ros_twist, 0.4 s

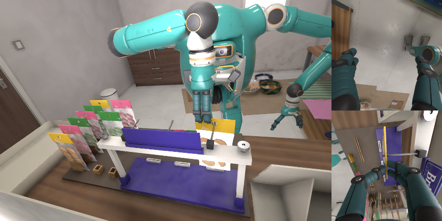R 527 -162 1027, 7 -3 -100, 94 -33 8, 0, tips 0 -9 144, 12 7 146, -12 7 146. L 117 364 589, 0 0 -100, -1 -100 0, 126, tips 0 75 145, 12 -74 147, -12 -74 147. Base. Camera 909 -218 1298, -85 -10 -52, -1 98 -18

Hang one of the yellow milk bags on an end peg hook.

right_twist: {linear: {x: 0.058, y: -0.022, z: -0.006}, angular: {x: 0.00, y: 0.00, z: 0.00}}
right_gripper: {position: 0.000}
right_thumb: {thumb_x: 0.000, thumb_y: 0.000, thumb_z: 0.000}
right_index: {index_x: 0.000, index_y: 0.000, index_z: 0.000}
right_middle: {middle_x: 0.000, middle_y: 0.000, middle_z: 0.000}
left_twist: {linear: {x: 0.000, y: 0.000, z: 0.000}, angular: {x: 0.00, y: 0.00, z: 0.00}}
left_gripper: {position: 0.126}
left_thumb: {thumb_x: 0.000, thumb_y: 0.000, thumb_z: 0.000}
left_index: {index_x: 0.000, index_y: 0.000, index_z: 0.000}
left_middle: {middle_x: 0.000, middle_y: 0.000, middle_z: 0.000}
cmd_vel: {linear: {x: 0.000, y: 0.000}, angular: {z: 0.000}}
